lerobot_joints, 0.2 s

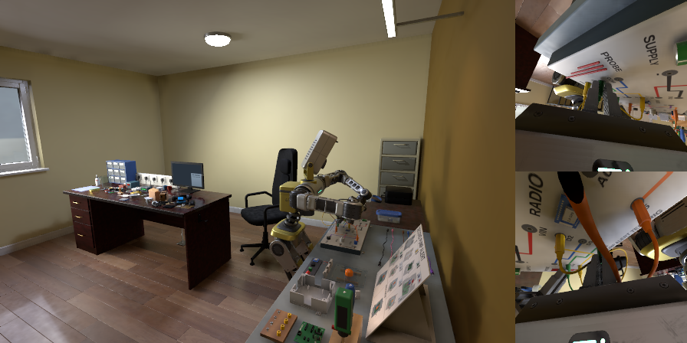R joints 90 16 -99 117 113 -51 -45, 217 90 67, -44 45 -77, -71 -70 0, 6. L joints 99 76 -116 121 127 -80 -101, 245 226 50, -49 -47 -73, 69 -72 0, 11. Torso joints 321. Base. Camera 503 -1554 671, -46 87 -17, 89 46 -2
{"right_j1.pos": 89.8, "right_j2.pos": 16.5, "right_j3.pos": -99.0, "right_j4.pos": 116.5, "right_j5.pos": 112.8, "right_j6.pos": -51.1, "right_j7.pos": -45.4, "right_grip.pos": 5, "left_j1.pos": 99.4, "left_j2.pos": 76.4, "left_j3.pos": -115.7, "left_j4.pos": 121.2, "left_j5.pos": 127.2, "left_j6.pos": -79.5, "left_j7.pos": -101.4, "left_grip.pos": 10, "t1.pos": 321.4, "forward.pos": 0.0, "left.pos": 0.0, "turn_left.pos": 0.0}

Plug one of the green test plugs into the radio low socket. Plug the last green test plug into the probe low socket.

{"right_j1.pos": 89.8, "right_j2.pos": 16.5, "right_j3.pos": -99.0, "right_j4.pos": 116.5, "right_j5.pos": 112.8, "right_j6.pos": -51.1, "right_j7.pos": -45.4, "right_grip.pos": 16, "left_j1.pos": 99.3, "left_j2.pos": 76.4, "left_j3.pos": -115.7, "left_j4.pos": 121.2, "left_j5.pos": 127.2, "left_j6.pos": -79.5, "left_j7.pos": -101.4, "left_grip.pos": 20, "t1.pos": 321.5, "forward.pos": -0.1, "left.pos": 0.0, "turn_left.pos": 0.0}
